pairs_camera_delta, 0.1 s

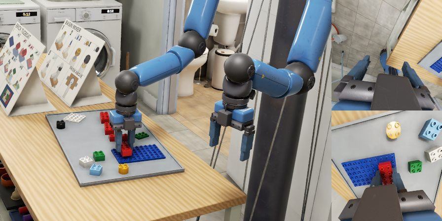R -135 118 1709, -6 93 37, -93 8 -36, 31. L 168 100 1383, -7 92 38, -70 -31 65, 94. Base. Camera 808, 7 -92 -38

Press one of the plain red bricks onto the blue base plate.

R: position x=+0 y=+3 z=+2 rotation rx=+0.1 ry=-0.1 rz=+0.2 grip=-11 | L: position x=+0 y=+0 z=+0 | base forward=+0 left=+0 turn_left=+0.0
